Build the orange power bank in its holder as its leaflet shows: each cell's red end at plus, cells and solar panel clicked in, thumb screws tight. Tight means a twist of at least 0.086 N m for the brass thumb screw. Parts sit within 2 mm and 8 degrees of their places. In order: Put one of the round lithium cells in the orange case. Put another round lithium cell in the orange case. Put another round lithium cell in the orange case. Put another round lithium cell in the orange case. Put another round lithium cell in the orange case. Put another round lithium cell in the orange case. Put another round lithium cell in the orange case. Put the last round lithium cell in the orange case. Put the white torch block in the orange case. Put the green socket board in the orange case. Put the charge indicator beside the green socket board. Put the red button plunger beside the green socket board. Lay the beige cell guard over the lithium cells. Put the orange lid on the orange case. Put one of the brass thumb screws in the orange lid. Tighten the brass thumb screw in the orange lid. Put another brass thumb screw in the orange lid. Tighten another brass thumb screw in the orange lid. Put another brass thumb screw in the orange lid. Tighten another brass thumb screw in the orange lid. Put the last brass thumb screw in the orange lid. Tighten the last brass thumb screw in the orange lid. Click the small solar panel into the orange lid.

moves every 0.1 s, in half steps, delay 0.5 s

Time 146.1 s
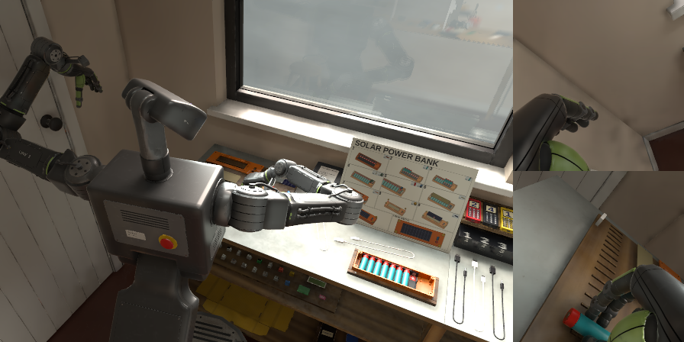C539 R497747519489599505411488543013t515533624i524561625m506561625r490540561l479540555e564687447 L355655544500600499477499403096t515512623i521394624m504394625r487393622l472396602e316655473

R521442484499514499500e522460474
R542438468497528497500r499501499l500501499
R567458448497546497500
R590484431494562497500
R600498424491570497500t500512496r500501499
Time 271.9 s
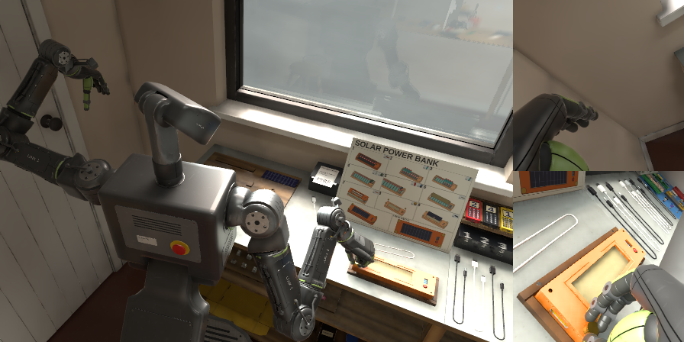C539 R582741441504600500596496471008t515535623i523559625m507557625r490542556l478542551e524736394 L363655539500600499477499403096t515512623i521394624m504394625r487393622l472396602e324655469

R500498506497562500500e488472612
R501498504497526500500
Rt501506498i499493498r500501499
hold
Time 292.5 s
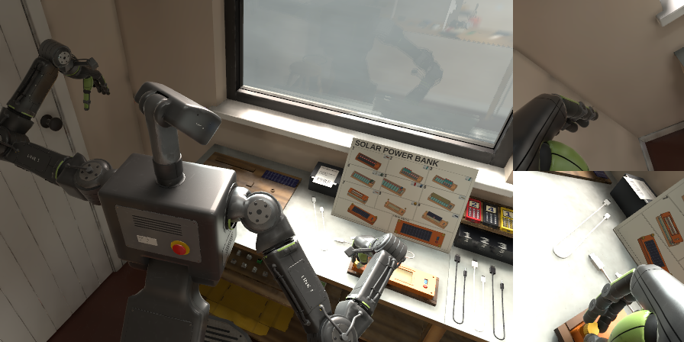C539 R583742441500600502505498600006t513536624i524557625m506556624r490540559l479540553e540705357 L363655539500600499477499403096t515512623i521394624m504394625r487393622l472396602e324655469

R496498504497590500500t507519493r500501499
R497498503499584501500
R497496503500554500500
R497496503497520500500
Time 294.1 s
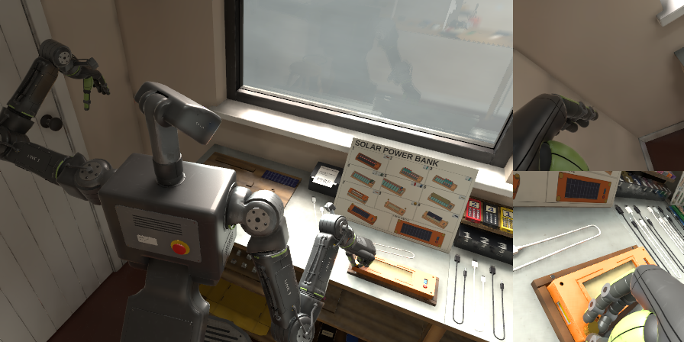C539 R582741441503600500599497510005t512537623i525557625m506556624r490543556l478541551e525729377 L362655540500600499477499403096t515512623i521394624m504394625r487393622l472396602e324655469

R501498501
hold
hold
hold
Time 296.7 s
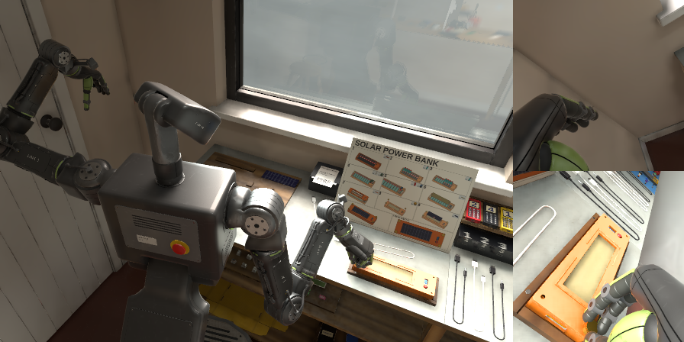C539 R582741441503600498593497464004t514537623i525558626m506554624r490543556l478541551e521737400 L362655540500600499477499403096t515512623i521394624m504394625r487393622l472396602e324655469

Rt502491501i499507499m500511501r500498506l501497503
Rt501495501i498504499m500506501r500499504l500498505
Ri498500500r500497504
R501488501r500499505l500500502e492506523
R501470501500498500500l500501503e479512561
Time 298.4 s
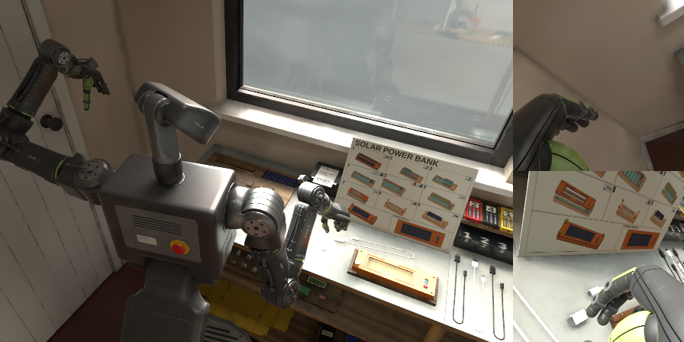C539 R562734476504600500589497545022t514528625i524565626m507565625r490540566l479540559e522738412 L362655540500600499477499403096t515512623i521394624m504394625r487393622l472396602e324655469

R406498551501420501500
R403500545501420501500
R403502539501422501500
R408504531500428503500e506494534
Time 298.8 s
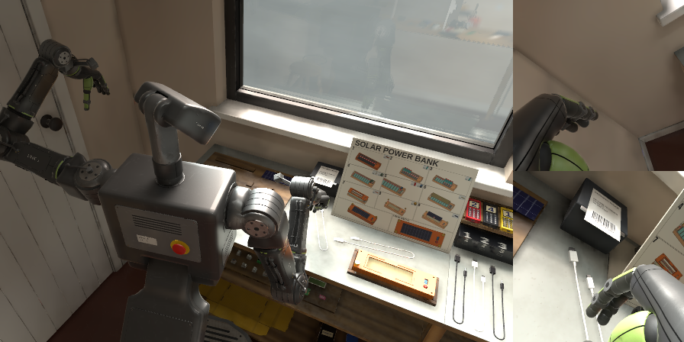C539 R545734493502600501548498588022t514528625i524565626m507565625r490540566l479540559e527737416 L362655540500600499477499403096t515512623i521394624m504394625r487393622l472396602e324655469

R422512522500442503500
R445522513500458503500
R472522506500476503500
R490512502
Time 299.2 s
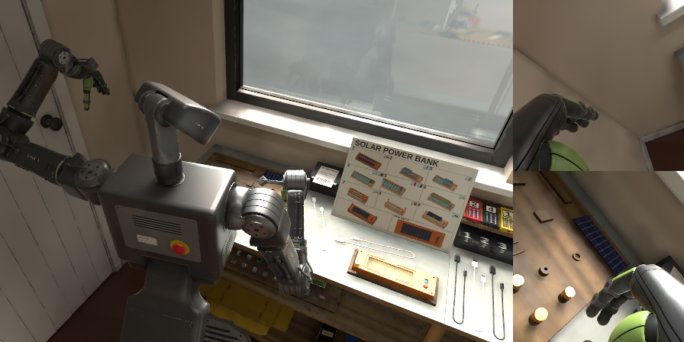C539 R524735503502600501491499600022t514528625i524565626m507565625r490540566l479540559e531735422 L362655540500600499477499403096t515512623i521394624m504394625r487393622l472396602e324655469

R499502499501498501500
hold
hold
hold
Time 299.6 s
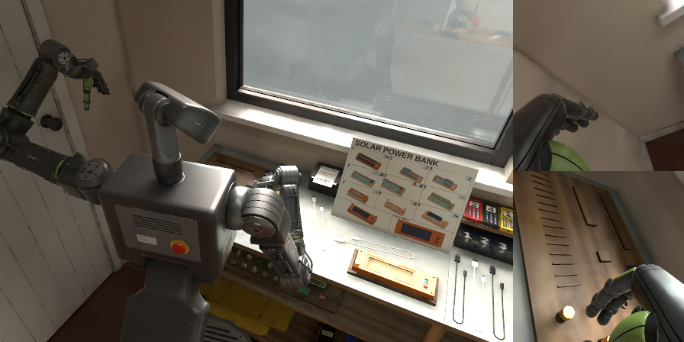C539 R511738507501600501459499591022t514528625i524565626m507565625r490540566l479540559e530735426 L362655540500600499477499403096t515512623i521394624m504394625r487393622l472396602e324655469

hold
R501500496
hold
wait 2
R484506502
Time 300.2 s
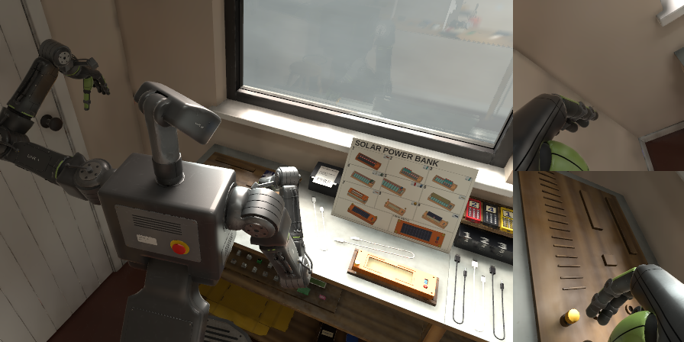C539 R511739507500600502458499591022t514528625i524565626m507565625r490540566l479540559e530735425 L362655540500600499477499403096t515512623i521394624m504394625r487393622l472396602e324655469

R470514505
R472522503
R482524502
R493516499
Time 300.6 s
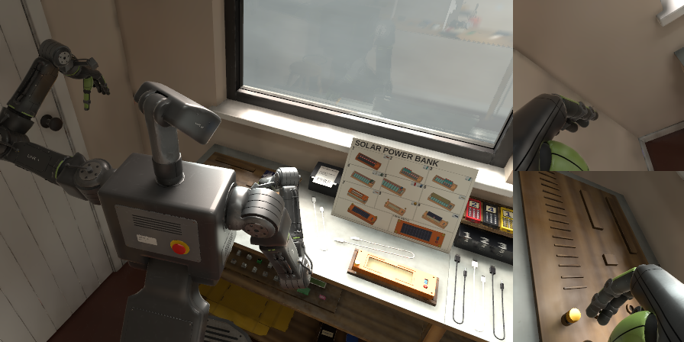C539 R511739506500600502458499591022t514528625i524565626m507565625r490540566l479540559e530735425 L362655540500600499477499403096t515512623i521394624m504394625r487393622l472396602e324655469

hold
hold
hold
Rt501506500i500494500m500495500
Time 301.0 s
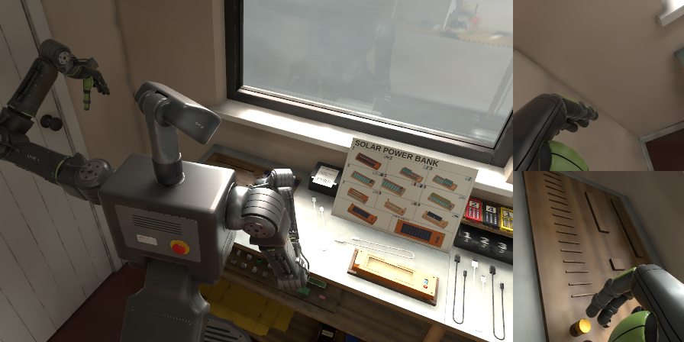C539 R506743507500600501458499591022t514528625i524565626m507565625r490540566l479540559e527736424 L362655540500600499477499403096t515512623i521394624m504394625r487393622l472396602e324655469

hold
Rt500506500i500494500m500495500
Rt500505500i500494500m500495500
Rt500505500i500494500m500495500
Rt500502499i499498499m500499500
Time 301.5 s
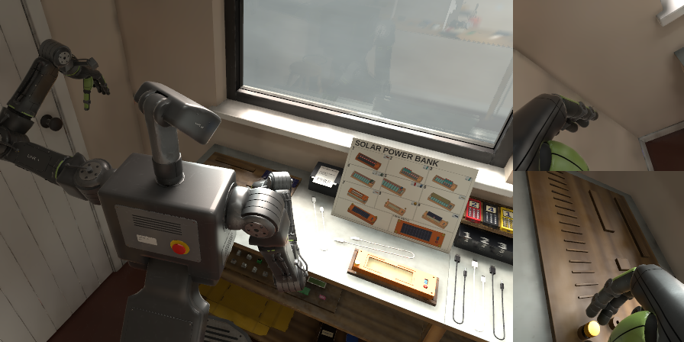C539 R505744507500600502458499591022t514528625i524565626m507565625r490540566l479540559e527736423 L362655540500600499477499403096t515512623i521394624m504394625r487393622l472396602e324655469

Rt501506498i499497499m499499499
Rt501511496i499496498m499497498r500500497l500500498
Rt501513496i499494498m499495498l501500497
Rt501508497i499495498m500496498r500500497
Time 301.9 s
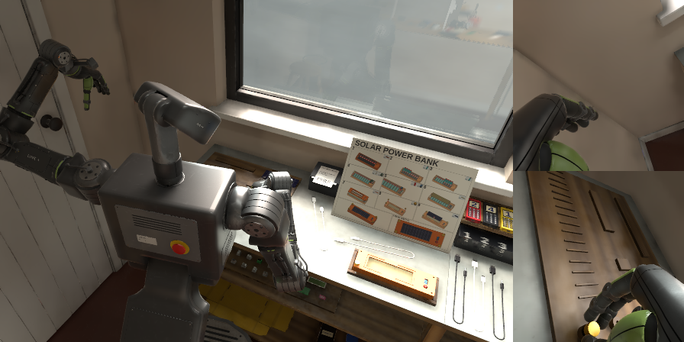C539 R505744507500600502458499591010t515534625i524558626m507559626r490540566l479540559e527736423 L362655540500600499477499403096t515512623i521394624m504394625r487393622l472396602e324655469

Rt501507498r500500497l501501498
Rr500500497l500500498
Rr500500497l500500498
R501496499r500500497l500500498
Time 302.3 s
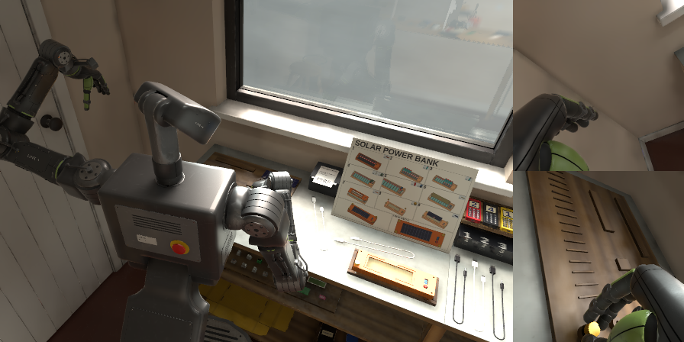C539 R505744507500600502458499591008t515535624i524558626m506559625r490540564l478540558e527736423 L362655540500600499477499403096t515512623i521394624m504394625r487393622l472396602e324655469

R501482499
R503464497500498500500r500501498l500501498
R518454487500488500500
R538454476500474500500e540484511
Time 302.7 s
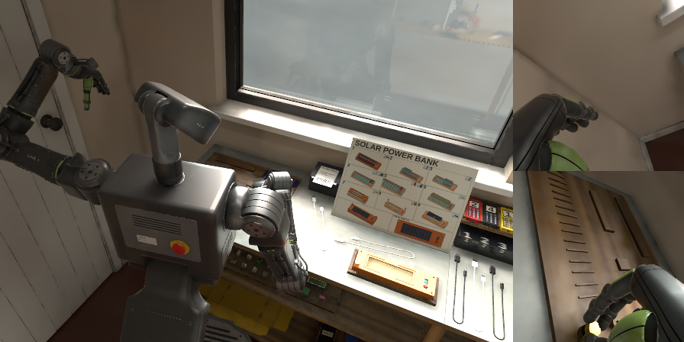C539 R505744507500600502458499591008t515535624i524557625m506559625r490540561l479540555e527736423 L362655540500600499477499403096t515512623i521394624m504394625r487393622l472396602e324655469

R567472457500454500500t500508498r499501499l500501499e561478487
R591492441501436501500t500510497e584466462
R605498432501428501500t501511497i499495498m500496498l500501499e607444448
R607498431501426501500m500495498r500501499e617424446
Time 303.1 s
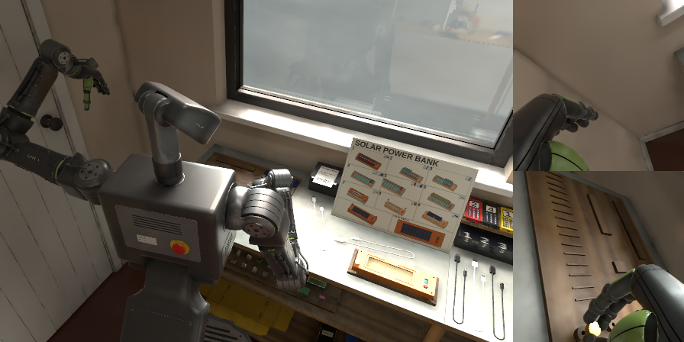C539 R505739507500600502457499590008t515535624i524557625m506559625r491540558l479541553e529735426 L362655540500600499477499403096t515512623i521394624m504394625r487393622l472396602e324655469

R604500434499426501500e611410452
R604500434499426501500r500502499e603396461
R605500435500426500500e590386471
R604502434500426500500e573386482
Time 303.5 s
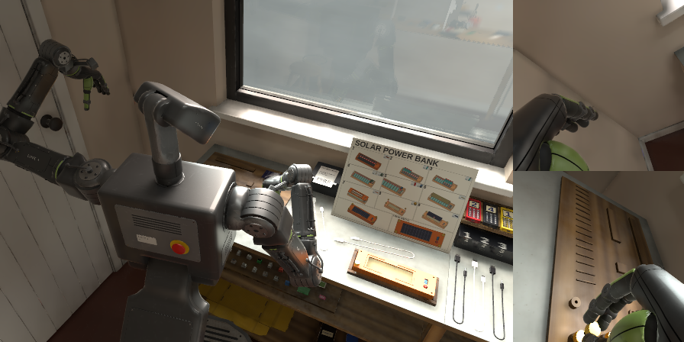C539 R521735497500600502426499567008t515535624i524557625m506559625r490541557l478542552e547727420 L362655540500600499477499403096t515512623i521394624m504394625r487393622l472396602e324655469

R604500434500426500500e557396494
R604500434499426499500e541412504
R604502434499424499500e528426508
R601500437499426499500e520438508
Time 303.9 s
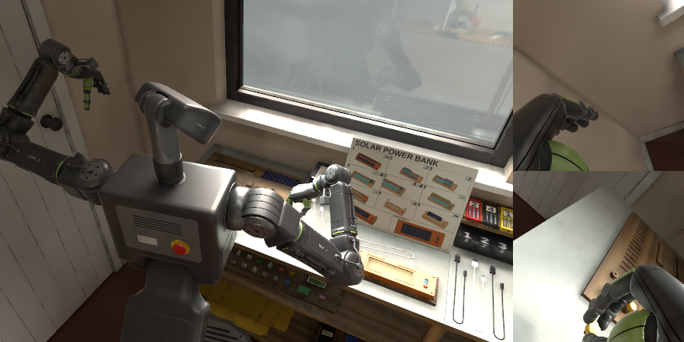C539 R544734483498600501402498518007t515536624i524557625m506559625r490543556l478542551e569706411 L363655540500600499477499403096t515512623i521394624m504394625r487393622l472396602e324655469

R591500444499434499500e516444507
R579502451499442499500e511448503
R562508460500454497500e509464506
R542514471500468497500e503486500
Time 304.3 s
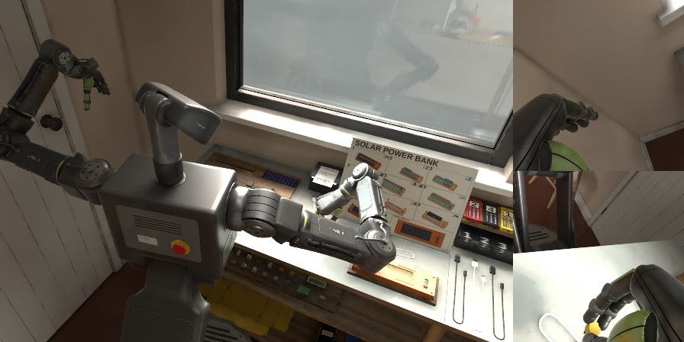C539 R567734469498600498407497464007t515536624i524557625m506559625r490543556l478542551e579686411 L363655540500600499477499403096t515512623i521394624m504394625r487393622l472396602e324655469

R520512486499482499500e500502503
R507504496e500500503
hold
hold
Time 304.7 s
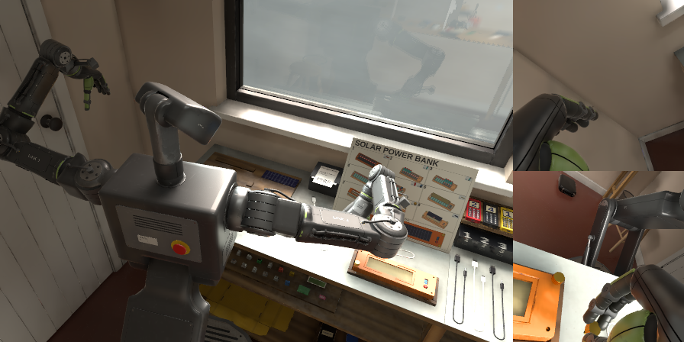C539 R587735457498600497433496426007t515536624i524557625m506559625r490543556l478542551e582675411 L363655540500600499477499403096t515512623i521394624m504394625r487393622l472396602e324655469

hold
hold
R497500500
hold
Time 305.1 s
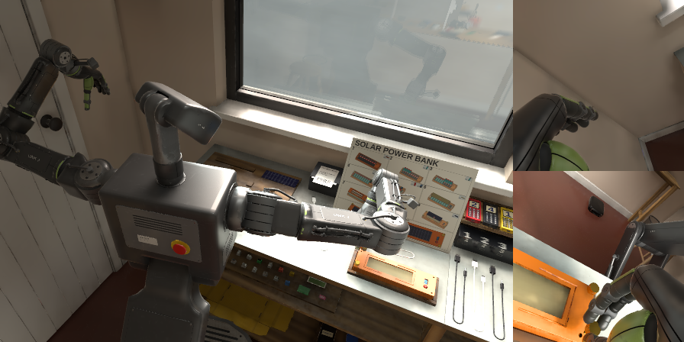C539 R591737455498600496441496419007t515536624i524557625m506559625r490543556l478542551e582674412 L363655540500600499477499403096t515512623i521394624m504394625r487393622l472396602e324655469

hold
hold
R501504499503500500500
R501512499504500501500
R501512499
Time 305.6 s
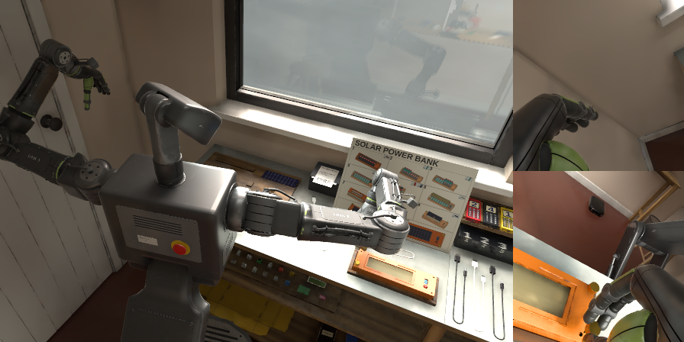C539 R590737455499600496441496419007t515536624i524557625m506559625r490543556l478542551e582675412 L363655540500600499477499403096t515512623i521394624m504394625r487393622l472396602e324655469

R500510500
hold
hold
hold
hold
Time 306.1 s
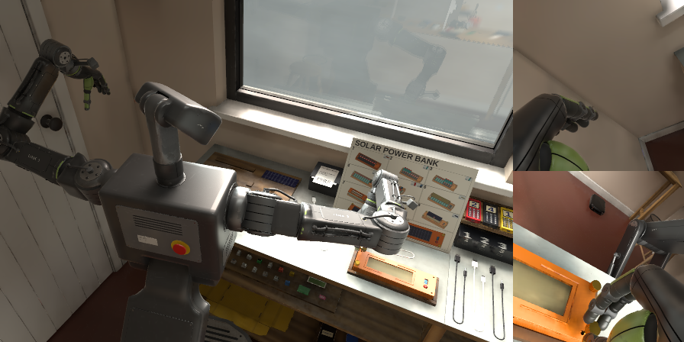C539 R591739455498600498441497419007t515536624i524557625m506559625r490543556l478542551e582675412 L363655540500600499477499403096t515512623i521394624m504394625r487393622l472396602e324655469

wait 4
R500496500
Re501488501
Re503480503
Ri498494498m500494497
Re503482506
R500496500
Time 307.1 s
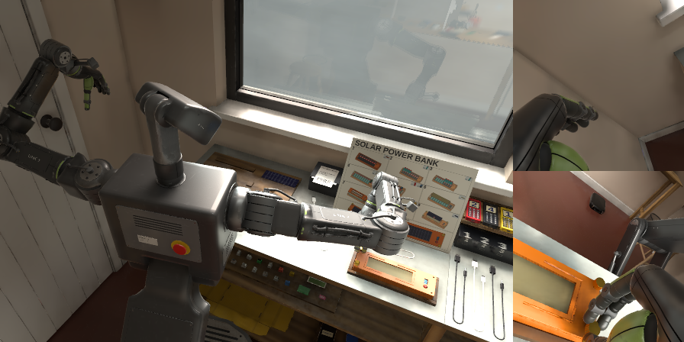C539 R591740455498600498441497419007t515536624i524557625m506559625r490543556l478542551e582675412 L363655540500600499477499403096t515512623i521394624m504394625r487393622l472396602e324655469

R500496500501500499500e503478503
R500496500e503480506
Re501484501
Re501486504
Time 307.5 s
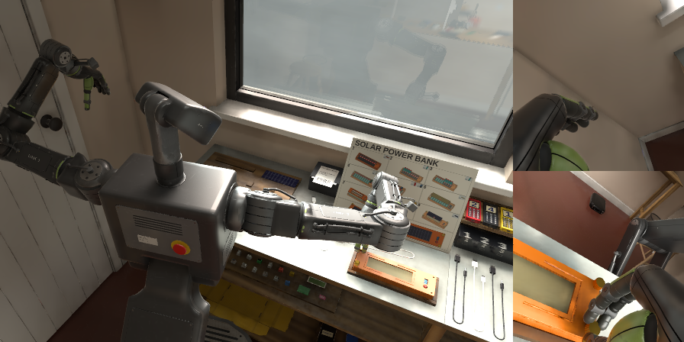C539 R591740455498600498441497419007t515536624i524557625m507559625r490543556l478542551e582672413 L363655540500600499477499403096t515512623i521394624m504394625r487393622l472396602e324655469

R500494500
Re502484510
Re503482508
R500496500500512500500
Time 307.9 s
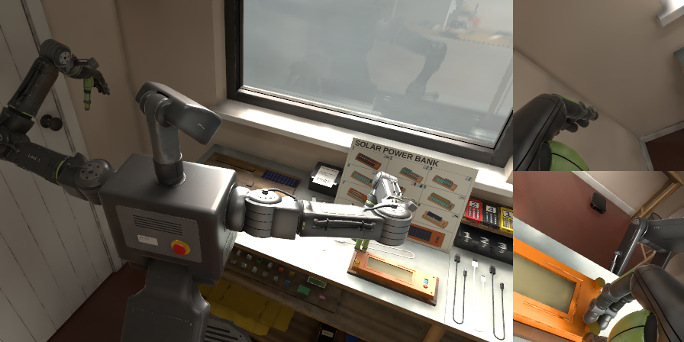C539 R591740455498600498441497419007t515536624i524558625m507559625r490543556l478542551e583668414 L363655540500600499477499403096t515512623i521394624m504394625r487393622l472396602e324655469

R501498499500532500500
R501502499500546500500
R501502499500552500500
R501500499501552499500
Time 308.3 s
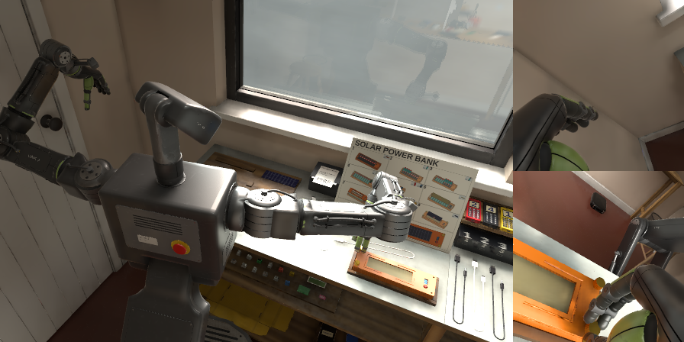C539 R591740455498600498441497419007t515536624i524558625m507559625r490543556l478542551e583665414 L363655540500600499477499403096t515512623i521394624m504394625r487393622l472396602e324654469

R501500499501552499500
R501498499501564499500
R501498499501582499500
R500498497503596500500
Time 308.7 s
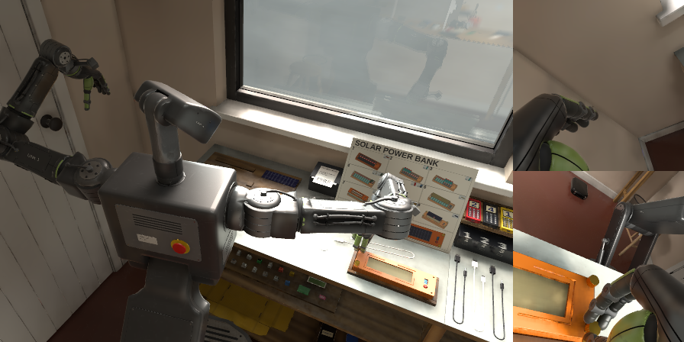C539 R591740455498600498423497436007t515536624i524558625m507559625r490543556l478542551e583665412 L363655540500600499477499403096t515512623i521394624m504394625r487393622l472396602e324654469

R500498497503600500500e482492418
R501496499503600500500e478498411 Le501506507
R500496500501600499500
R500498500503602500500
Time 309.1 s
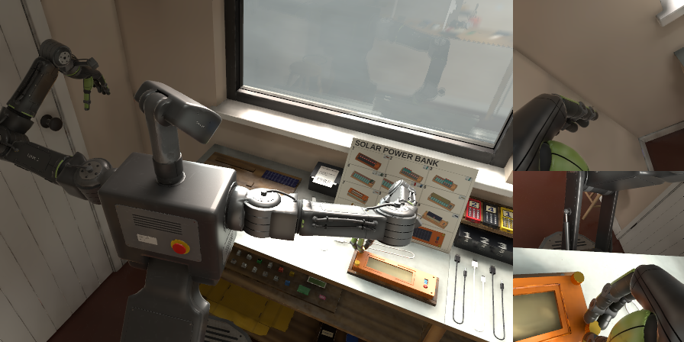C539 R591740454499600499403499477007t515536624i524558626m507560625r490543556l478542551e582664404 L363655540500600499477499403096t515512623i521394624m504394625r487393622l472396602e324654469

R499498499503602500500e462488416
R499496501503594500500
R499498501501584499500
R499498501501574499500
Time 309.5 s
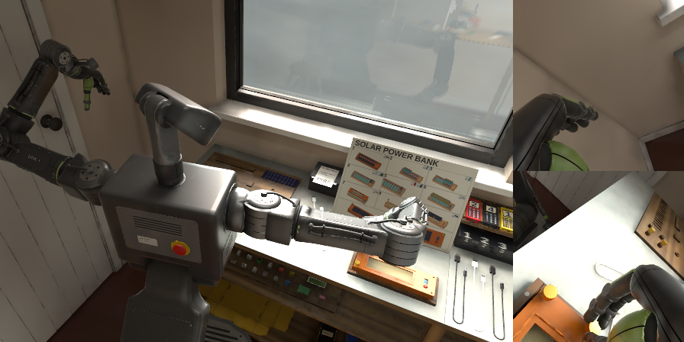C539 R591741454500600501413500549007t515536624i524558626m507560625r490543556l478542551e578662386 L363655539500600499477499403096t515512623i521394624m504394625r487393622l472396602e324655470

R499498501503558500500
R499498501503540500500
R500498503500530500500t499507498i499495499m499495498
R500498503500526500500t499506498i499496499e503470511
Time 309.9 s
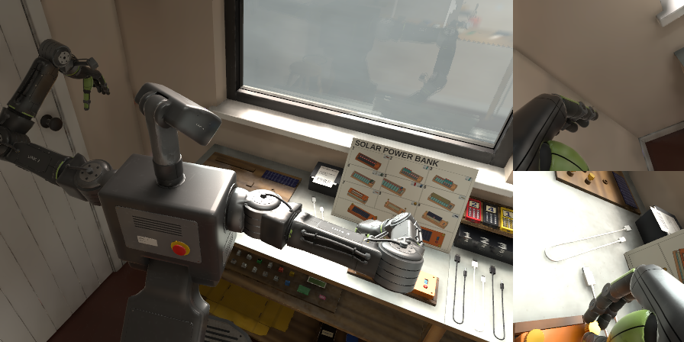C539 R590741454501600501468500595007t515536624i524558626m507559625r490543556l478542551e572658372 L363655539500600499477499403096t515512623i521394624m504394625r487393622l472396602e324655470

R497498503500526500500t500507498
R497498503501526501500e501484507
R497498503500526503500
R497496503499530501500t502509497
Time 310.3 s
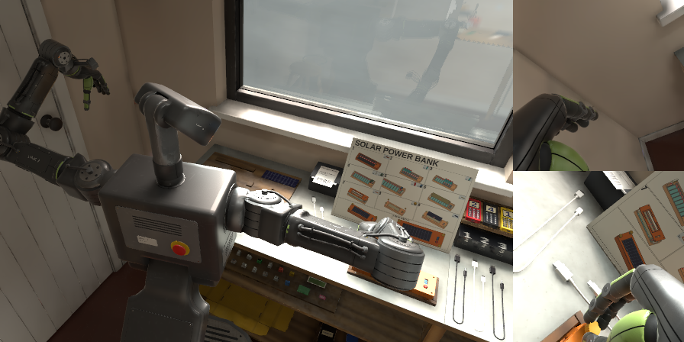C539 R590741454503600501506499600007t515536624i524557625m507559625r490543556l478542551e571649372 L363655539500600499477499403096t515512623i521394624m504394625r487393622l472396602e324655470

R497496503500544500500t502510497m500494498
R499496504501556499500t502511496i499496498m500494497
R500496506501566499500
R499496507500580500500
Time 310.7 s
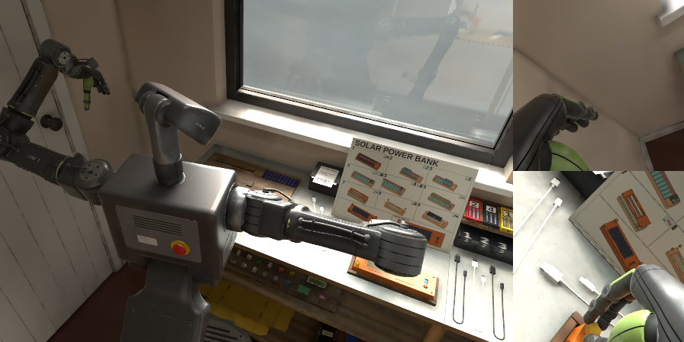C539 R590741454503600500525499597008t514535625i524556625m506559625r490543556l478542551e571647373 L363655539500600499477499403096t515512623i521394624m504394625r487393622l472396602e324655469

R500494508500592500500
R499494510499600499500
R499494510499600499500
R499494510500600500500
